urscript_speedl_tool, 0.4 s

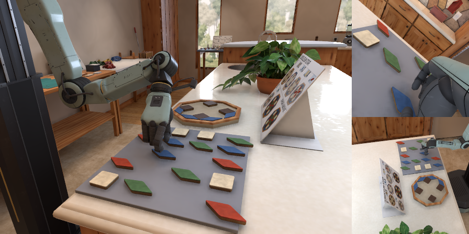R -48 339 632, 0 100 0, -23 1 -97, 25, tips 22 26 129, 22 87 131, 8 52 89, -13 49 79. Base. Camera 1297, -1 36 93, 100 3 0

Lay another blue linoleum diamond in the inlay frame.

speedl(in_tool([0.003, -0.002, 0.033, 0.00, 0.00, 0.00]), a=5)
rq_move(201)
set_thumb([0.000, 0.000, 0.000])
set_index([0.000, 0.000, 0.000])
set_middle([0.000, 0.000, 0.000])
set_ring([0.000, 0.000, 0.000])
set_base([0.000, 0.000, 0.000])
